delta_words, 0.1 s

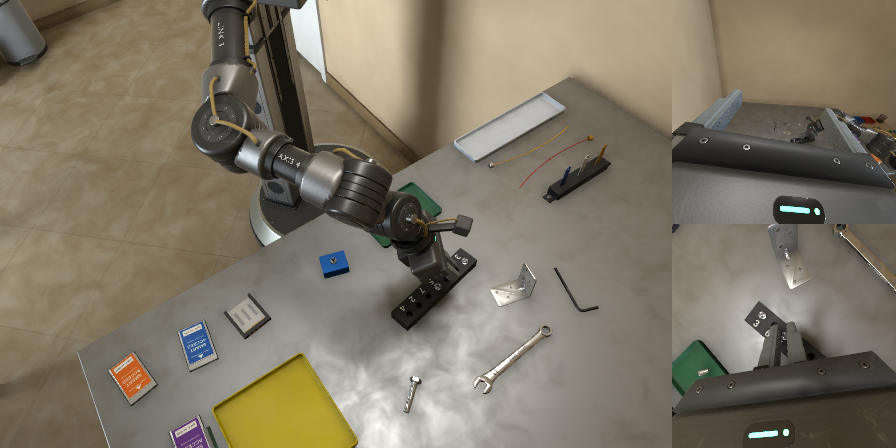R 126 808 490, 50 86 4, 7 0 -100, 10. L 166 315 966, 37 7 -93, -93 3 -37, 110. Camera 862, -8 80 60, 100 9 0

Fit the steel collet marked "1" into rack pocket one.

R down 7 close 10 L right 0
